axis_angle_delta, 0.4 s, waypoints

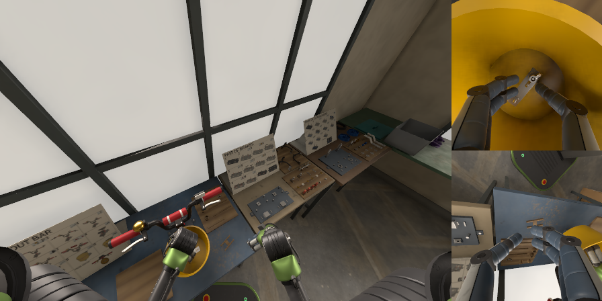R 324 -125 943, 10 35 -93, -73 66 17, 14, tips 0 -16 145, 12 15 147, -12 15 147. L 282 187 866, -13 -10 -99, 49 86 -15, 26, tips 0 22 146, 12 -21 147, -12 -21 147. Base. Camera 113 1 1704, 72 1 -69, 1 -100 0

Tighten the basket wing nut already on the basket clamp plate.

right rotation: 0.83 0.56 0.04 0.1; gripper: 1.4; thumb: 0.0 0.0 0.0; index: 0.0 0.0 0.0; middle: 0.0 0.0 0.0
left position: -0.5 -1.5 0.4; rotation: -0.84 0.53 -0.14 8.4; gripper: 2.6; thumb: 0.0 0.0 0.0; index: 0.0 0.0 0.0; middle: 0.0 0.1 0.0
base: 0.0 0.0 0.0
